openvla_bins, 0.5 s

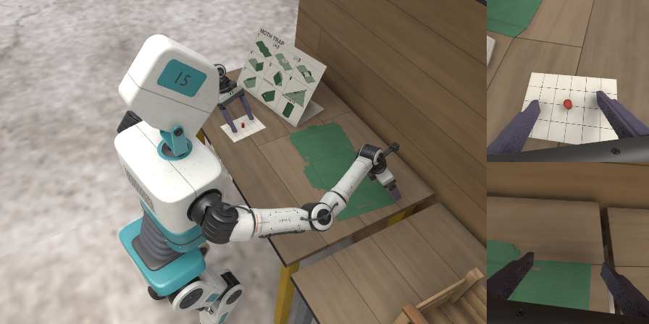R 552 85 1536, 50 42 76, 33 71 -62, 118. L -3 -174 1814, 42 83 38, -67 56 -48, 100. Base. Camera 1284, -1 -65 -76

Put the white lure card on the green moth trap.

128 128 128 128 128 128 235 128 128 128 128 128 128 127 128 128 128
